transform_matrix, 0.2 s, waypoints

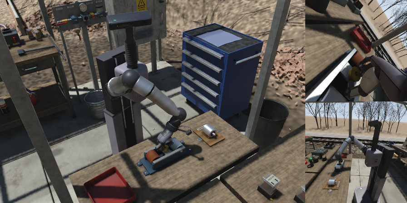R 461 -184 926, -1 0 -100, -26 -96 0, 28, tips 13 11 90, 13 68 92, 5 36 62, -9 33 55. Base. Camera 1052 -826 1870, -58 56 -59, 72 69 -4
matrix: 0.964 -0.264 -0.008 0.461 -0.264 -0.964 0.000 -0.184 -0.007 0.002 -1.000 0.926; gripper: 0.028; thumb: 0.013 0.011 0.090; index: 0.013 0.068 0.092; middle: 0.005 0.036 0.062; ring: -0.009 0.033 0.055
base: 0.000 0.000 0.000

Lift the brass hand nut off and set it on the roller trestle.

matrix: 0.962 -0.274 -0.005 0.461 -0.274 -0.962 0.002 -0.184 -0.005 -0.001 -1.000 0.927; index: 0.013 0.069 0.091
